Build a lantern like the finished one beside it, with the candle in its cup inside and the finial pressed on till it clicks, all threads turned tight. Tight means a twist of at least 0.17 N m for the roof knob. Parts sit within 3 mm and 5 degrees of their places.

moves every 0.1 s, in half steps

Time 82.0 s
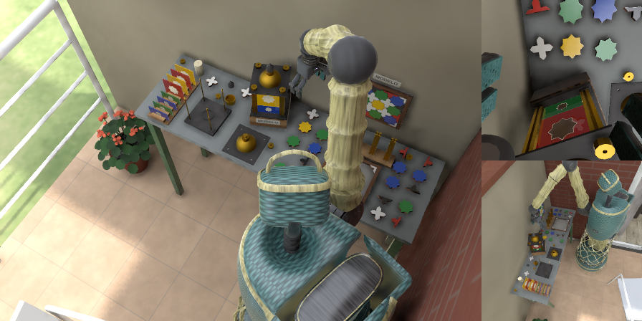C561 R541858531500600500424500435112e552722440

hold
R492498496e484498494
R480492492e460496487
R458480487e447494473
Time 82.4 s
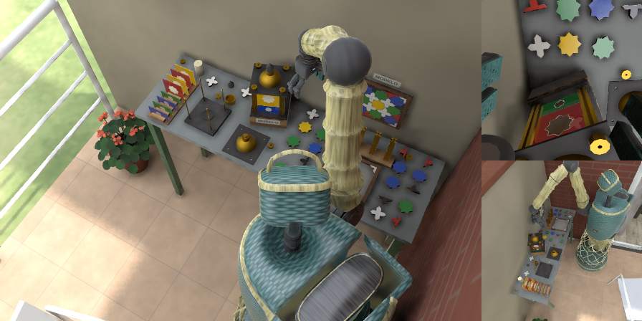C561 R539856530500600500424500435112e548722439

R435468480e451492461
R423462472
R417460468
R413464464500496500500
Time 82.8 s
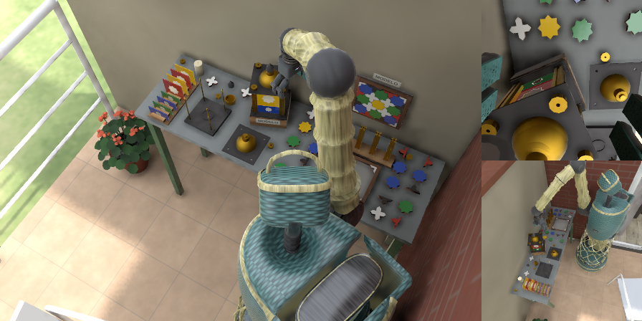C561 R522848524500600501424501435112e538720429

R411470460500488500500
R411476454498482502500e465494453
R415482450498480502500e447498447
R417486450500478502500e437504442
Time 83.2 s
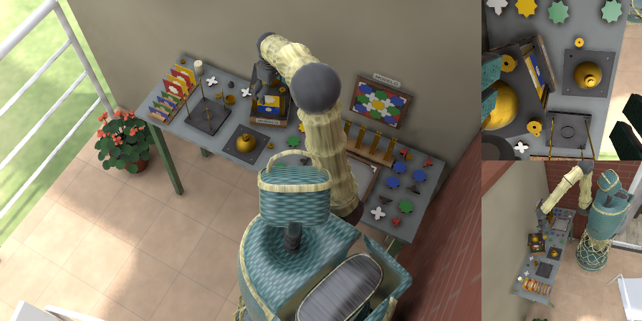C561 R503843514500600501433501426112e528719418

R419488450500478500500e433508440
R435490458498482500500e445508451
R455494471498488502500e461506467
R478500487498494502500e482504482
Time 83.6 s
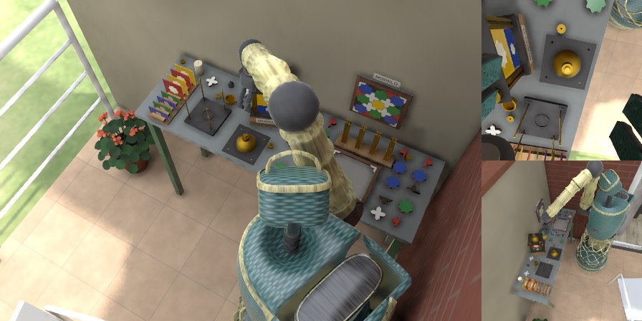C561 R490841506500600500442501418112e516721407

R494502496
hold
hold
hold
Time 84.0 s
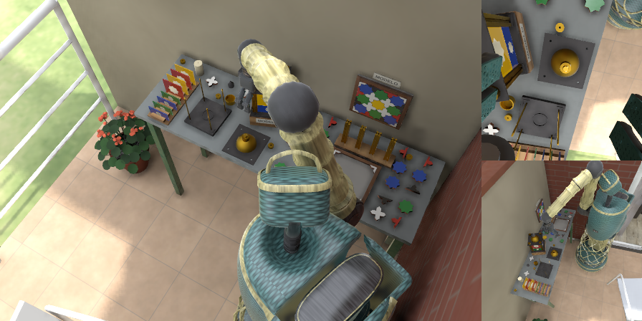C561 R490841506500600500442500418112e515721406

R498502498500498500500
R494506496498494498500
R488514490496486496500
R480524482492476496500
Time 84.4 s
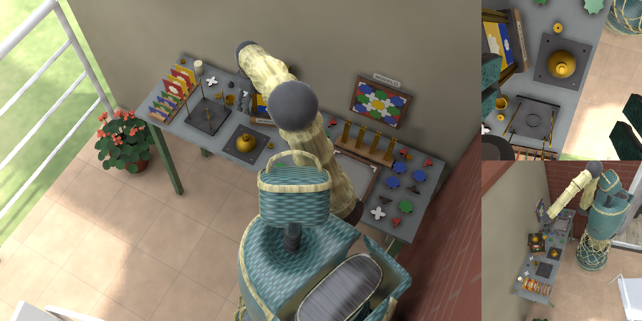C561 R488843505502600498449499414112e515721408

R471530475488468494500
R465534469486460492500
R457538461482450492500
R453542453478442493500
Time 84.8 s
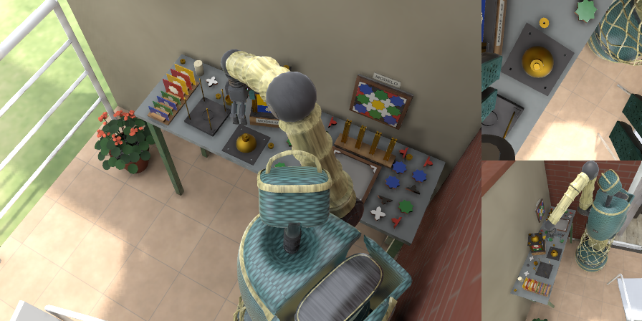C561 R480850497510599488480490403112e515722415

R451544447476436493500
R451542443474432495500e506510564
R447538439472426497500e508512572
R446534437472422499500e508516574
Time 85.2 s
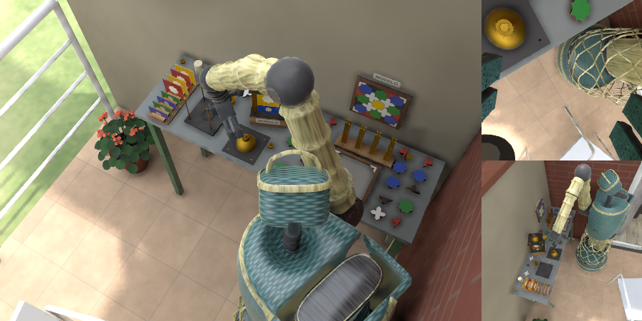C561 R469859485524595478531471409112e515724428

R444530437472420501500e506520572
R441528441476420503500e504524572
R435524446480420506500e504526572
R433518446480422510500e506526570
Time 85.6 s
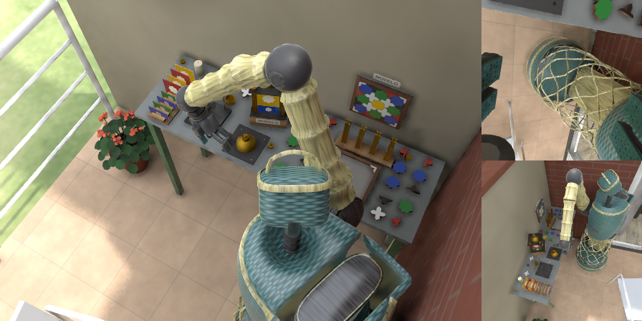C561 R457864474535592480572460443112e515729443

R431510448480424512500e506528568
R429504450484426516500e506528566
R423502450488430520500e508528562
R421498452493436524500e505530558
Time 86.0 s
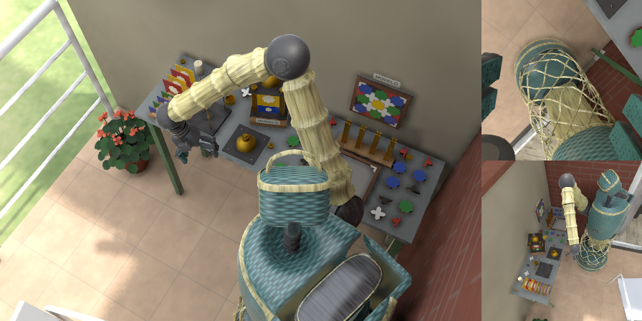C561 R440865461532594491595468502112e515735456

R421492454495442526500e505530554
R423484456495446526500e507528550
R429478458497450526500e507526546
R435474462497456524500e507524540
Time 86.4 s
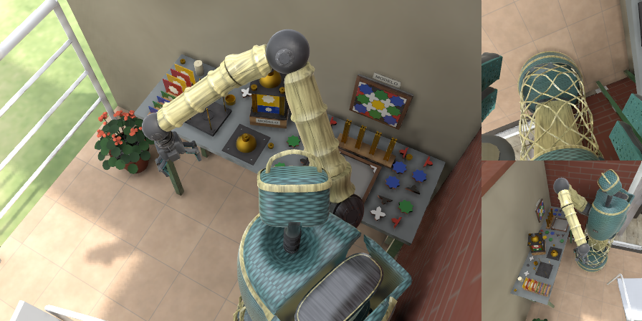C561 R423860452517599498590485541112e516741467

R443472465499462522500e507522536
R453476469498470520500e507522530
R461478475498474518500e507518526
R470482481498480514500e504514520
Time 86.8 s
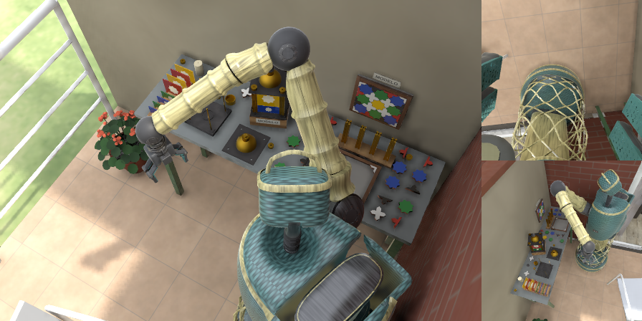C561 R414854446504600500579497561112e517746473

R478486487500488510500e502508514
R488492492500494506500
hold
hold
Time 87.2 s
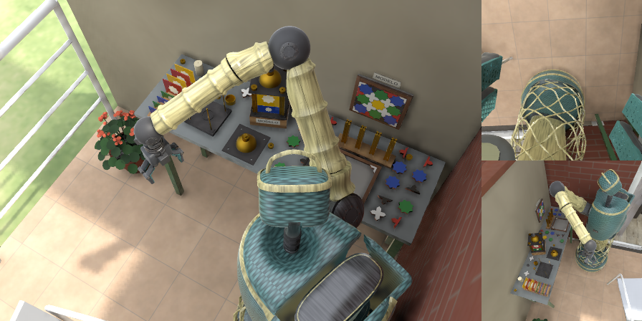C561 R412853445500600500577500564112e518747475

R500502500500500500500
hold
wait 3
R500504500
hold
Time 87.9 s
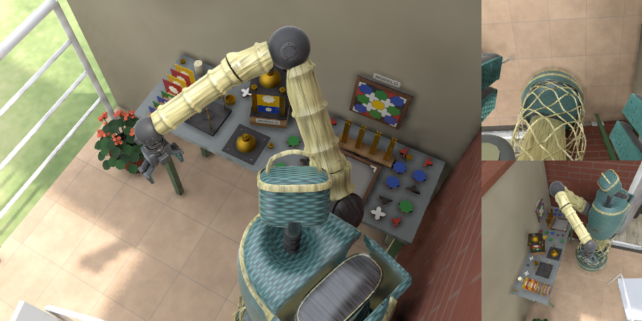C561 R412853445500600500577500564112e518747475

hold
hold
E507501
R500502498 E529502
E562505
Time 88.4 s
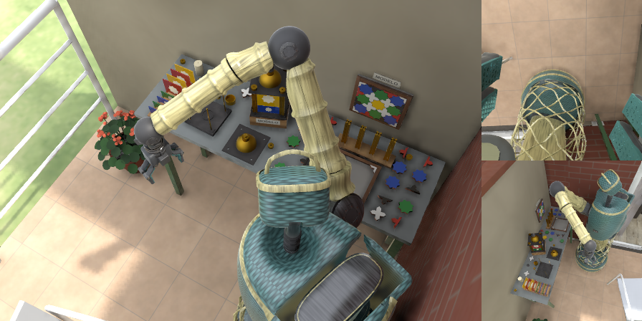C561 R412853444500600500577500564112e517747475

E591507
E606508
E601507
E575505
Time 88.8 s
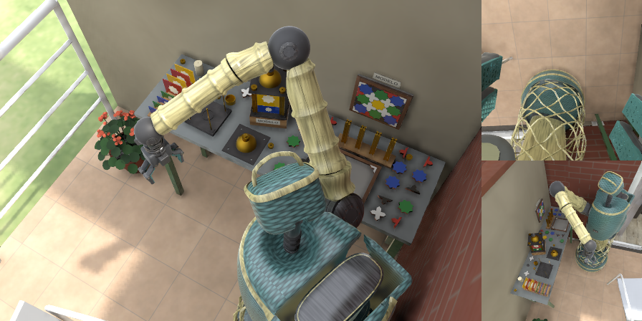C561 R412853444500600500577500564112e517747475

hold
hold
hold
hold
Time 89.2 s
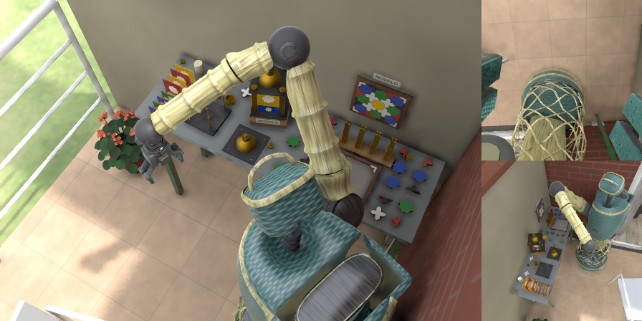C561 R412853444500600500577500564112e517747475

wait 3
B502500501
B507500504
B513500509
B521500514
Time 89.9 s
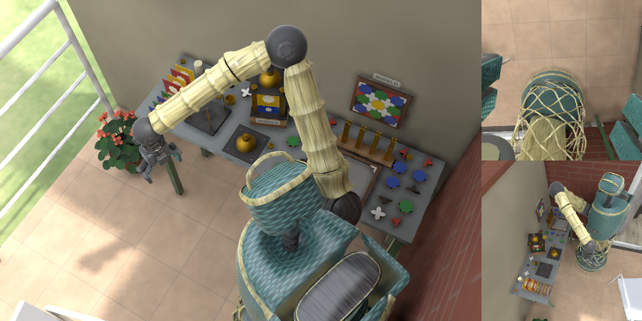C561 R409853445500600500576500565112e514747477

B528500519
B535501523
B541501527
B548501530
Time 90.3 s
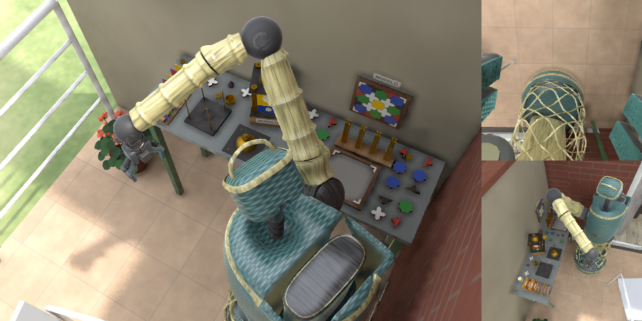C561 R393853448500600500571500570112e496747487

B553502534
B558502538
R497504497 B561502538
B565502541
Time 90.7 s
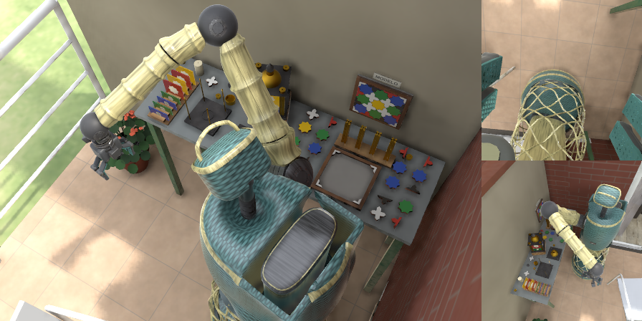C561 R365853451500600500563500578112e464747501

R499502499 B568503543
B571503545
B572503545
B572503546
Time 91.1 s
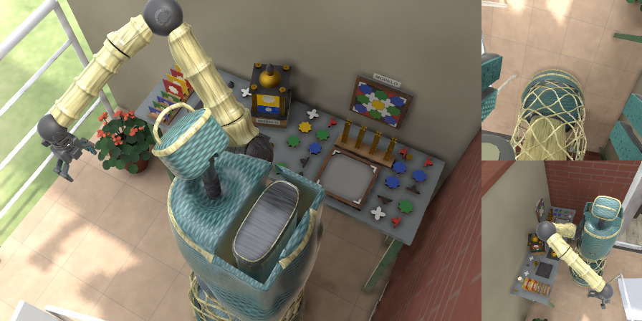C561 R332853451500600500552500585112e423747513

B571503545
B570503545
B568503543
B565503541
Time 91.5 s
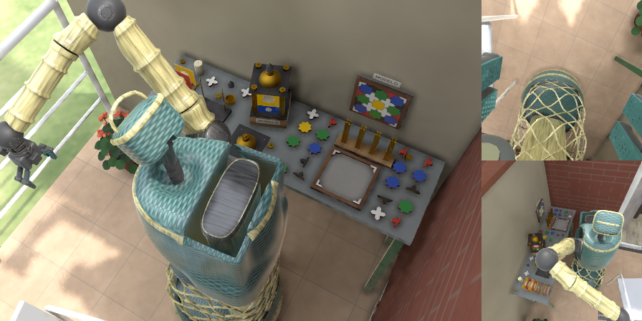C561 R298853446500600500540500592112e380747520

B561503539
B558502536
B553502532
B548502531
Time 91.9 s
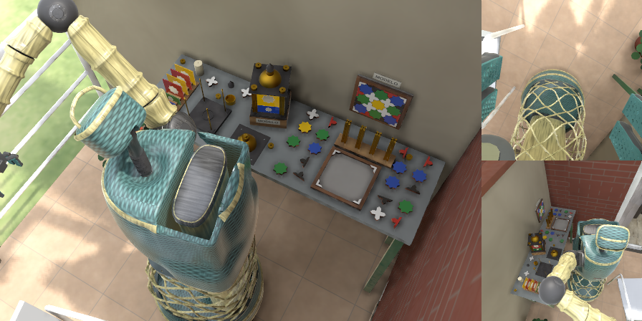C561 R271853438500600500529500596112e344747521

B542502526
B536501521
R503500501 B529501517
B521501513
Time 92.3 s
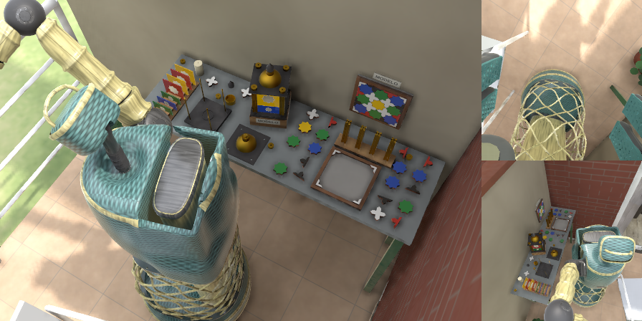C561 R255853432500600500522500597112e321747520

B514501509
B507501504
B502501500
R503500501 B500501495
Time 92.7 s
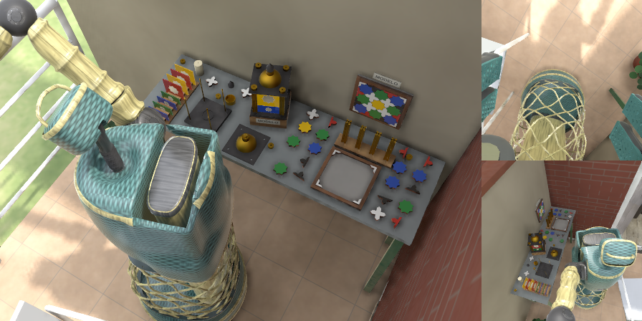C561 R251853431500600500521500598112e316747520

B499501490
B499501484
B500501478
B500501471
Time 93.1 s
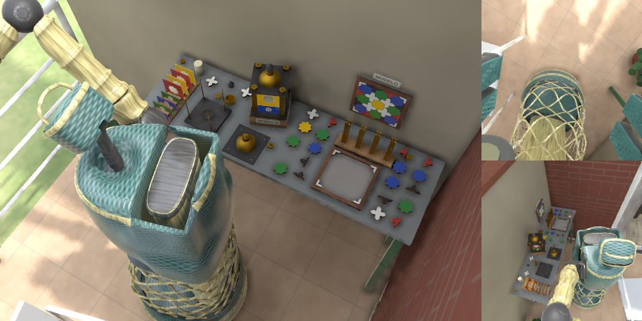C561 R252853438500600500526500597112e321747524

R501502502 B500501465
B500501460
B500501454
R500502500 B500501449
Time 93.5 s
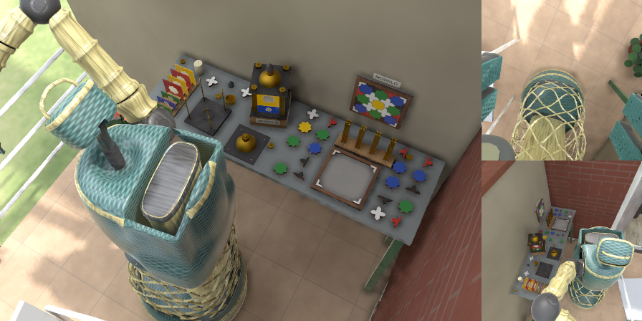C561 R255853456500600500537500593112e334747532

B500501445
B500501440
B501501436
B501501432
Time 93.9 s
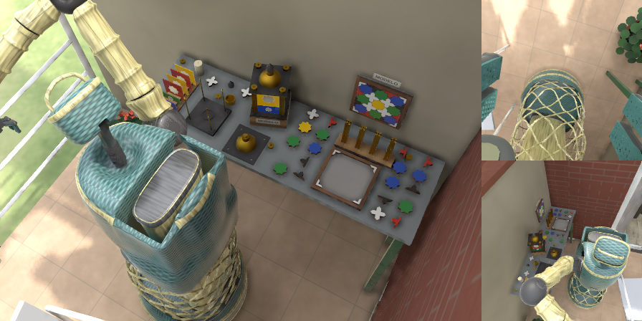C561 R263853480500600500553500585112e355747542

R500502500 B500501428
B500501426
R503500500 B501501424
B501501421
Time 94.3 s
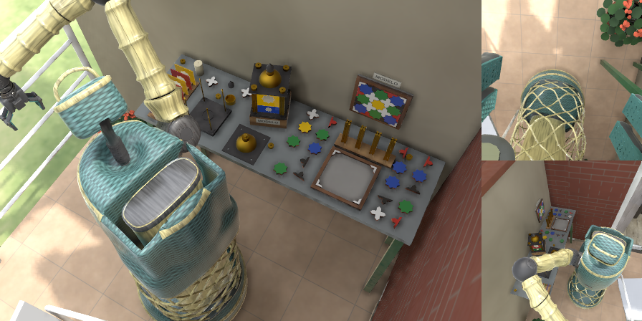C561 R280853509500600500571500571112e383747548

B501501417
B501501416
B501501415
B501501415
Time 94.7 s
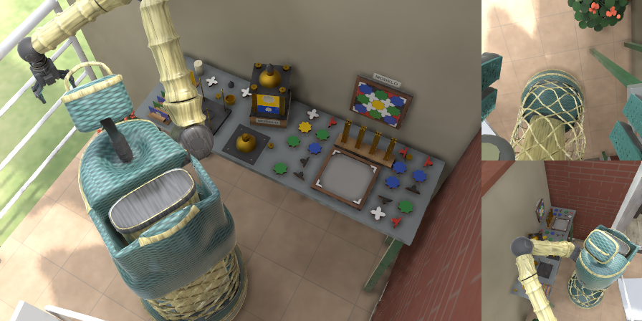C561 R302853533500600500584500554112e415747548

B501501414
B501501414
B501501413
B501501416
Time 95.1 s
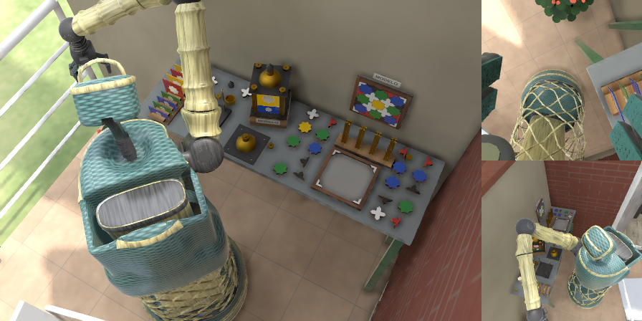C561 R338853556500600500596500527112e447747540

B501501417
B502502418
B502502420
B501502421
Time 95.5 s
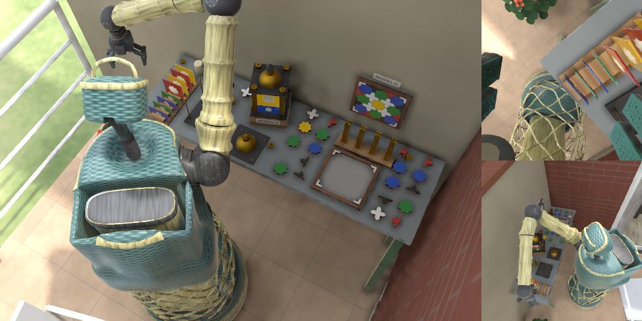C561 R373853567500600500600500502112e474747524

B501502425
B501502429
B502502432
R498502501 B502502435
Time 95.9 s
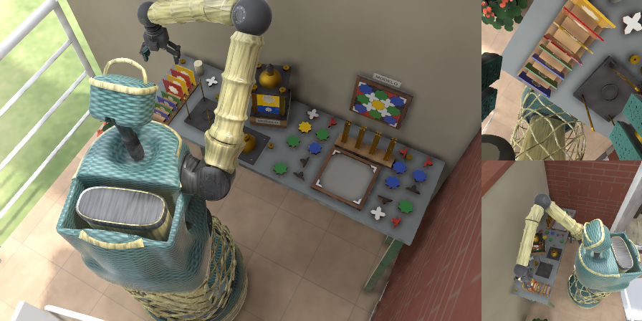C561 R405853568500600500598500481112e495747505

B502502438
B502502443
B502502449
B502502453
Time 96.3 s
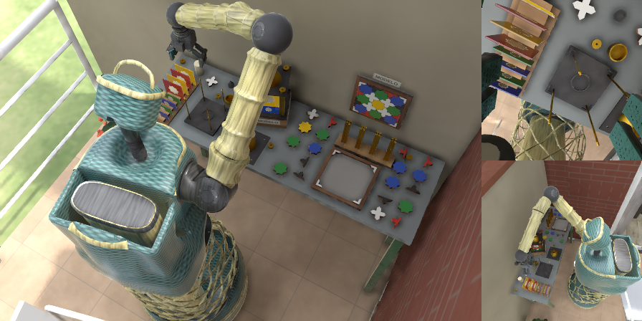C561 R430853565500600500593500464112e508747487

R498502501 B501502458
R498502501 B501503463
R497502499 B501503469
B501503475
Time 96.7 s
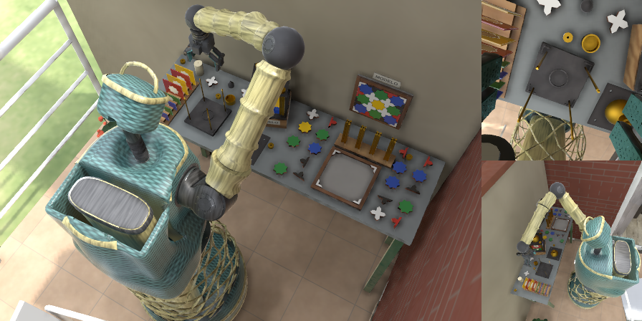C561 R446853560500600500589500454112e514747474

B501503480
B501503486
R498500501 B501503492
hold
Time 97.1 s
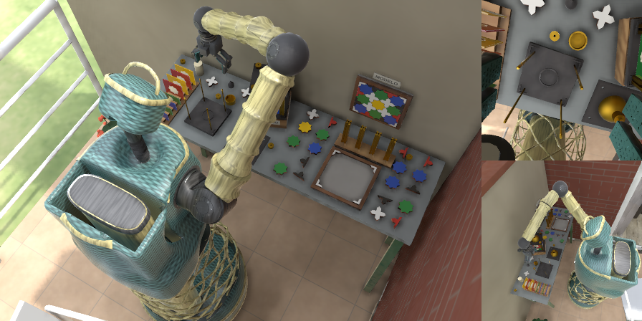C561 R452853558500600500586500450112e516747469

hold
hold
R499502498
hold
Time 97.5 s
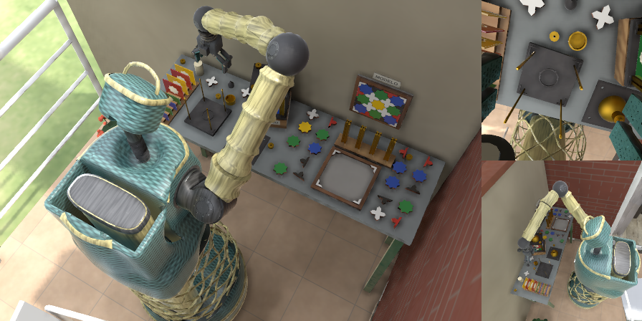C561 R452853559500600500586500450112e516747469

hold
R504514502500498500460 B500500500
R510530503500498500460
R518556506500496500460
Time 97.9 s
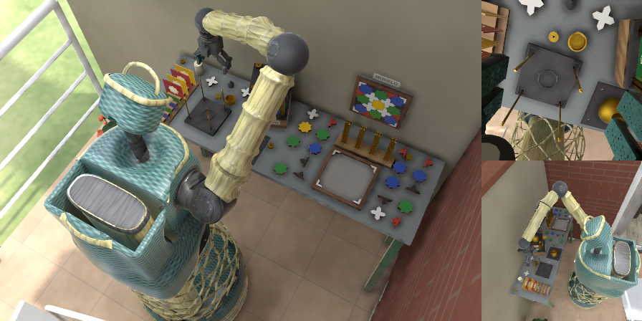C561 R453856559500600500587500450094e517748470

R523576510500494500466
R527590512500492500500
R529594511500492500500
R525594509500492500500
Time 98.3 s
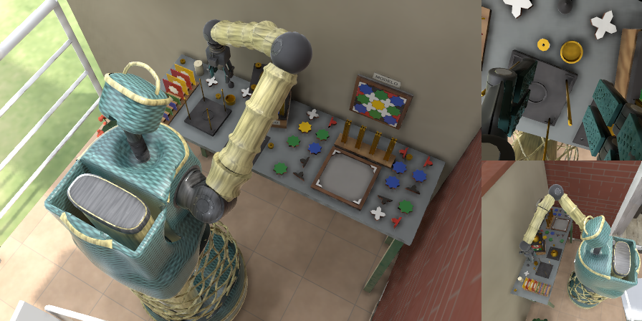C561 R459874561500600500589500455060e520755478

R521592507502492499500
R516586505e508538537
R511580504e507536535
R510578503500500500500e500534536
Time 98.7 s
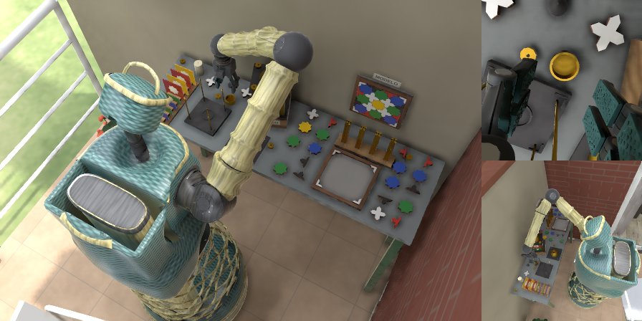C561 R462892563500600500591500458060e521763486

R506574501
R501558502
R498538501
R500520500
